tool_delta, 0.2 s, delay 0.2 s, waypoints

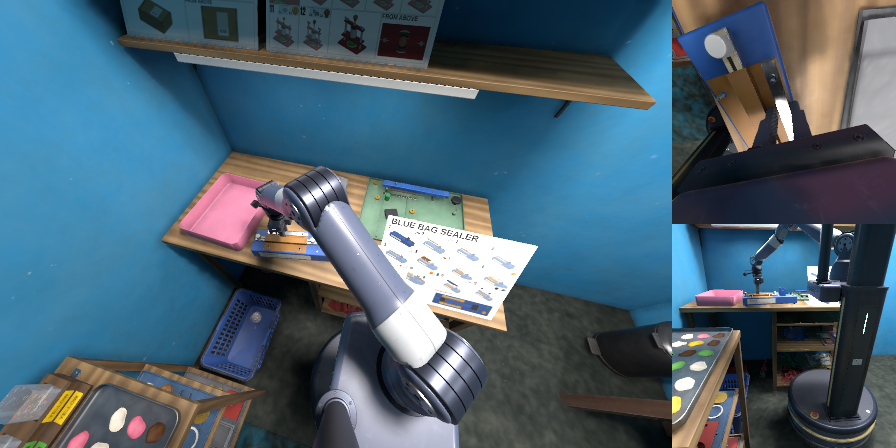R -205 749 467, 0 100 0, 8 0 100, 21. Base. Head 14 56. Camera 1603, 0 83 56, 100 0 0

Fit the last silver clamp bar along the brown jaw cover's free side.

R494503465500500500499 B500500500
